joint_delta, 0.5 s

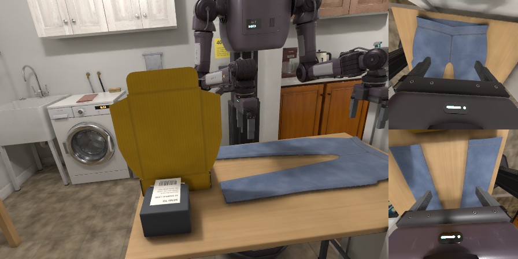R joints -4 8 -20 111 25 -106 87, 402 -159 147, 0 0 -100, -100 0 0, 110. L joints 0 6 -1 104 24 -106 68, 441 270 146, 0 0 -100, 100 0 0, 110. Torso joints 882. Base. Camera 1115 -391 436, -93 7 -35, 10 99 -8

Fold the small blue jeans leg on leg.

R562457537385490541461483 L545482514412494544485483 B500500500
